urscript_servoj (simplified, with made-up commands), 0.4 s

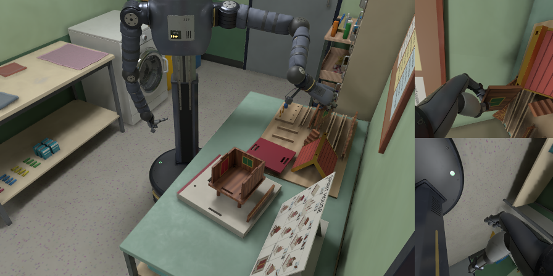R joints -6 14 -99 25 -84 32 -102, -157 -172 558, -63 68 -39, -27 -65 -71, 96, tips 15 -12 123, 21 106 124, 4 106 125, -13 107 122, -28 104 102. L joints 76 75 -93 92 -148 89 -124, 468 627 1077, -41 51 -76, -74 -68 -6, 3, tips 15 -37 125, 24 -54 126, 6 -57 125, -10 -42 56, -22 -42 51. Torso joints 843. Base. Camera 1608 60 1821, -78 4 -62, 4 100 1
right: servoj([-0.1064, 0.2369, -1.7248, 0.4443, -1.4637, 0.5527, -1.7788])
right: rq_move(0)
right: set_thumb([0.015, -0.012, 0.123])
right: set_index([0.021, 0.106, 0.124])
right: set_middle([0.004, 0.106, 0.125])
right: set_ring([-0.013, 0.107, 0.122])
right: set_little([-0.028, 0.104, 0.102])
left: servoj([1.3268, 1.3023, -1.6199, 1.6036, -2.5909, 1.5476, -2.1573])
left: rq_move(246)
left: set_thumb([0.015, -0.037, 0.125])
left: set_index([0.024, -0.054, 0.126])
left: set_middle([0.006, -0.057, 0.125])
left: set_ring([-0.010, -0.042, 0.056])
left: set_little([-0.022, -0.042, 0.051])
set_torso([0.843])
set_base([0.000, 0.000, 0.0000])

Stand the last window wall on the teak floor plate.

right: servoj([-0.1054, 0.2403, -1.7277, 0.4513, -1.4667, 0.5515, -1.7722])
left: servoj([1.4468, 1.2067, -1.6429, 1.6999, -2.5812, 1.5930, -2.2511])
left: rq_move(255)
left: set_thumb([0.016, -0.050, 0.121])
left: set_index([0.022, -0.047, 0.124])
left: set_middle([0.006, -0.052, 0.123])
left: set_ring([-0.011, -0.042, 0.056])
left: set_little([-0.021, -0.042, 0.051])
set_base([0.000, 0.000, 0.0003])
